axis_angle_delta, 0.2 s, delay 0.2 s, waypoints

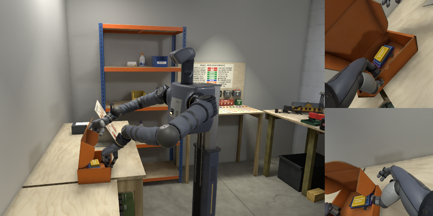R 543 -212 166, 33 75 -57, 92 -40 0, 55, tips 15 14 124, 24 86 125, 6 81 125, -10 40 64, -21 39 57. L 511 14 55, 1 0 -100, -87 49 -1, 0, tips 16 -38 122, 22 -51 124, 6 -47 123, -10 -43 56, -22 -42 50. Base. Camera 768 1199 607, -42 -89 -20, -91 42 1

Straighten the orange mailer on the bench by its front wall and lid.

right position: -0.8 -1.6 0.0; rotation: 0.32 0.77 0.55 0.1; gripper: 5.0; thumb: 0.0 0.1 0.1; index: 0.0 -0.6 0.1; middle: 0.0 -0.2 0.0; ring: 0.0 0.0 0.1; little: 0.1 -0.1 0.1
left position: -0.2 -0.1 -0.7; rotation: 0.15 0.79 -0.60 0.6; gripper: 0.0; thumb: 0.2 -3.6 -2.0; index: -0.3 1.9 -1.1; middle: -0.2 1.4 -1.0; ring: 0.0 0.0 0.0; little: 0.1 0.0 0.0
base: 0.0 0.0 0.0
